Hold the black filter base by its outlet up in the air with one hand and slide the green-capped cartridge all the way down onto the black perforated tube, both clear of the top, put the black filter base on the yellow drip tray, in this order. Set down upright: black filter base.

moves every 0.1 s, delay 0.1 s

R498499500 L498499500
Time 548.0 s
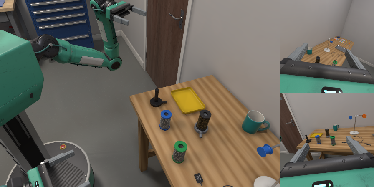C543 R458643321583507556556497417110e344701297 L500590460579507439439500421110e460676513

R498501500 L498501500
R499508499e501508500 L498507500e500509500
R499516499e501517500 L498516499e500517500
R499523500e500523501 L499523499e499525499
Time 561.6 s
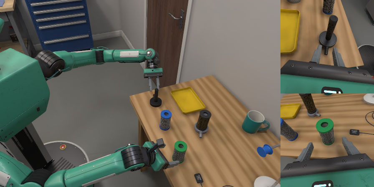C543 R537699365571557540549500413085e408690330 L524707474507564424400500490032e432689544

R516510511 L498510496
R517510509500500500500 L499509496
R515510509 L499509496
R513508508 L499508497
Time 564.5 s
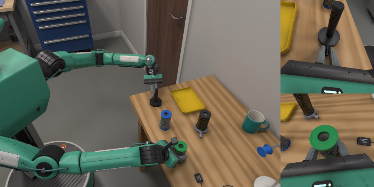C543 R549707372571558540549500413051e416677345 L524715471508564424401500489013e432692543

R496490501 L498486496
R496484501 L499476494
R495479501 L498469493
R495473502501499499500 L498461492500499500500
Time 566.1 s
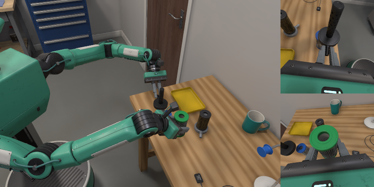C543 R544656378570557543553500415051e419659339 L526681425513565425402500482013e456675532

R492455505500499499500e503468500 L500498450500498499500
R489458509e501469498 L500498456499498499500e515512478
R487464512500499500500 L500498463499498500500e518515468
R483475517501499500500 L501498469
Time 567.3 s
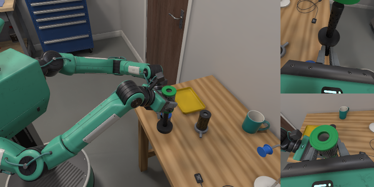C543 R532643391569556545554500416051e418654332 L526681399516564425402500479013e469685510

Re501500503
hold
hold
R498500499
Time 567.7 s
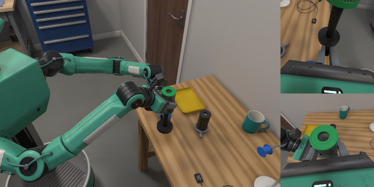C543 R532644391569557545554500416051e418654332 L526681399516564425402500479013e469685510

R498502499
R498503499
R498504500
R498504500
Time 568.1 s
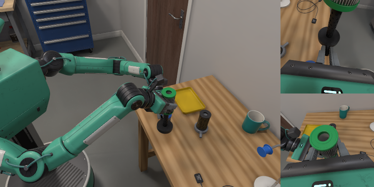C543 R532645391569557545554500416051e418655332 L526681399516564425402500479013e469685510

R498504500
R498503499
R498503499
R498503500
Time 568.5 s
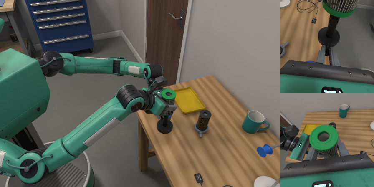C543 R532648391569557545554500416051e417656331 L526681399516564425402500479013e469685510

hold
hold
hold
R498505500
R498511500
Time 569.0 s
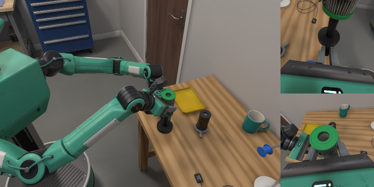C543 R532649391569557545554500416051e417657331 L526681399516564425402500479013e469685510

R498517499
R498518499
R498520500
R498519500 L498498500500499500500
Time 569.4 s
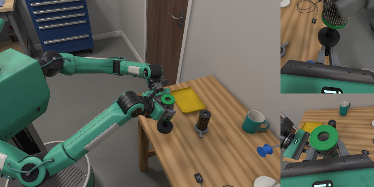C543 R532656391569557545554500416051e416663330 L526681399516564425402500479013e469685510

R498518500
R498516499
R498514499
R498512500
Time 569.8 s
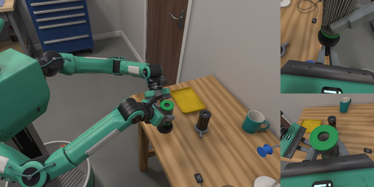C543 R532665391569557545554500416051e415667330 L526681399517565426402500478013e469685510

R498509500
R498507500
R498506500
R498504500
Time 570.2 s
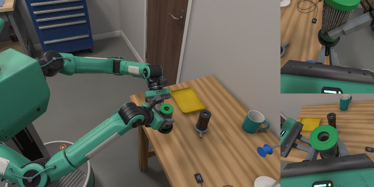C543 R532668391569557545554500416051e415670329 L526681399517565426402500478013e469685510

hold
hold
hold
R498499499500500500517
hold
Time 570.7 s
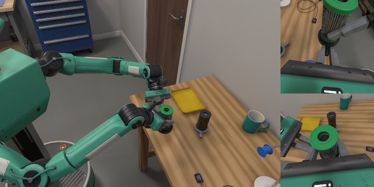C543 R532669391569557545554500416054e415670329 L526681399517565426402500478013e469685510

hold
hold
R494495497
R485488492
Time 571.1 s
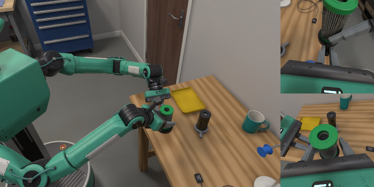C543 R532669390569557545554500416068e414670329 L526681399517565426402500478013e469685510

R475481484
R468475478
R463475475500500499500 L501494504
R462479474501500498500e483508468 L506486512500498500500
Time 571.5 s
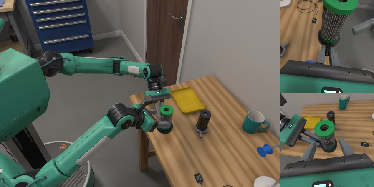C543 R518659381570556544554499416068e409671316 L527680400517565426402500478013e469685510

R464484474e481512471 L513481524499496500500
R469488477501499499500 L519484536499495499500
R475491482501499499500 L523494544500494500500
R481494487501500499500 L525504547500493500500
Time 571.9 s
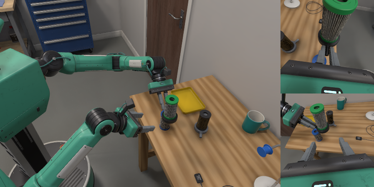C543 R507655373571554546554500416068e402675305 L535675413522564427404500471013e467680517

R488495491501500499500 L526513546500493500500
L526517546500493499500
R498499498 L525518546500493499500
L525518546500493500500
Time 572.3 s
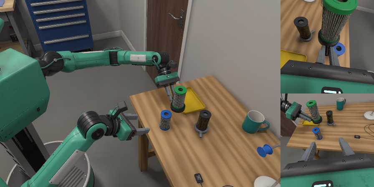C543 R504654371571553546554500416068e400676303 L548683435530564429408500461013e461677527

L525518546500493500500
L525518545500493500500
L525519546500493499500
L525519546500492499500e496505502
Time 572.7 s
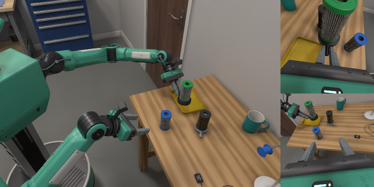C543 R504654371571553546554500416068e400676303 L558691452536564432412500453013e457675532

L524521543500493500500
L521525538500494500500
L515529528500495500500
L507531516
